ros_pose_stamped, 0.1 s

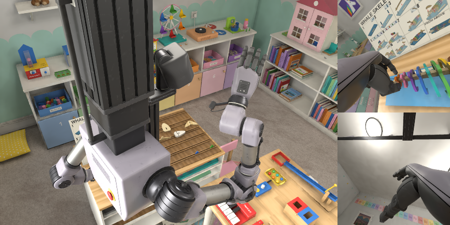R 461 -76 909, 87 49 4, -3 -3 100, 96, tips 15 -12 123, 26 105 124, 5 106 125, -16 106 122, -40 102 103. L 132 439 106, 0 3 -100, 15 -99 -3, 14, tips 15 -26 125, 22 -66 126, 5 -44 71, -11 -41 63, -27 -37 57. Base. Camera -276 -576 1388, 48 60 -64, 79 -61 2
right_pose: {position: {x: 0.4610, y: -0.0763, z: 0.9091}, orientation: {x: 0.353, y: 0.598, z: 0.624, w: 0.359}}
right_gripper: {position: 0.0960}
right_thumb: {thumb_x: 0.0150, thumb_y: -0.0121, thumb_z: 0.1231}
right_index: {index_x: 0.0259, index_y: 0.1055, index_z: 0.1244}
right_middle: {middle_x: 0.0050, middle_y: 0.1064, middle_z: 0.1253}
right_ring: {ring_x: -0.0161, ring_y: 0.1062, ring_z: 0.1217}
right_little: {little_x: -0.0397, little_y: 0.1020, little_z: 0.1032}
left_pose: {position: {x: 0.1319, y: 0.4388, z: 0.1057}, orientation: {x: -0.997, y: -0.074, z: 0.001, w: 0.017}}
left_gripper: {position: 0.0137}
left_thumb: {thumb_x: 0.0151, thumb_y: -0.0261, thumb_z: 0.1245}
left_index: {index_x: 0.0222, index_y: -0.0660, index_z: 0.1257}
left_middle: {middle_x: 0.0050, middle_y: -0.0436, middle_z: 0.0706}
left_ring: {ring_x: -0.0114, ring_y: -0.0406, ring_z: 0.0631}
left_little: {little_x: -0.0270, little_y: -0.0374, little_z: 0.0571}
base: {forward: 0.0000, left: 0.0000, turn_left: 0.000}

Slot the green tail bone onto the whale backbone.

right_thumb: {thumb_x: 0.0150, thumb_y: -0.0120, thumb_z: 0.1231}
right_index: {index_x: 0.0259, index_y: 0.1054, index_z: 0.1244}
right_ring: {ring_x: -0.0161, ring_y: 0.1062, ring_z: 0.1218}
left_pose: {position: {x: 0.1319, y: 0.4388, z: 0.1097}, orientation: {x: -0.997, y: -0.074, z: 0.001, w: 0.017}}
left_gripper: {position: 0.0133}
left_thumb: {thumb_x: 0.0153, thumb_y: -0.0262, thumb_z: 0.1245}
left_index: {index_x: 0.0223, index_y: -0.0659, index_z: 0.1258}
left_middle: {middle_x: 0.0050, middle_y: -0.0437, middle_z: 0.0734}
left_ring: {ring_x: -0.0114, ring_y: -0.0401, ring_z: 0.0655}
left_little: {little_x: -0.0271, little_y: -0.0374, little_z: 0.0593}
